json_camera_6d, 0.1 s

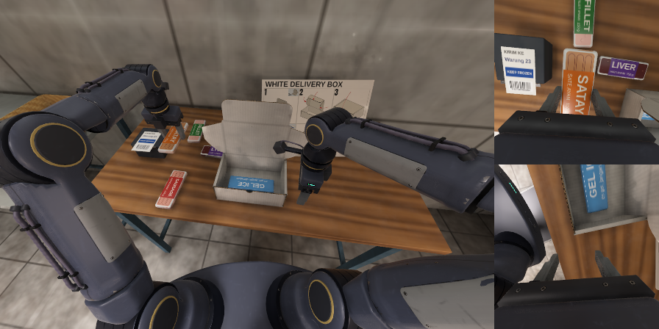R 160 72 525, 0 64 77, 25 -75 62, 71. L -271 -108 666, 2 54 84, 99 8 -7, 58. Base. Head -3 50. Camera 579, 0 -64 -77
{"right": {"position": [0.160, 0.072, 0.525], "rotation": [-0.968, -0.192, 0.162, 0.251, -0.746, 0.617], "gripper": 0.071}, "left": {"position": [-0.271, -0.108, 0.666], "rotation": [0.108, -0.841, 0.530, 0.994, 0.082, -0.073], "gripper": 0.058}, "base": [0.000, 0.000, 0.000], "head": [-0.054, 0.873]}

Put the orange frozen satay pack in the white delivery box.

{"right": {"position": [0.159, 0.071, 0.526], "rotation": [-0.968, -0.192, 0.162, 0.251, -0.745, 0.618], "gripper": 0.071}, "left": {"position": [-0.272, -0.109, 0.667], "rotation": [0.108, -0.840, 0.532, 0.994, 0.081, -0.074], "gripper": 0.050}, "base": [-0.008, -0.025, 0.077], "head": [-0.056, 0.873]}
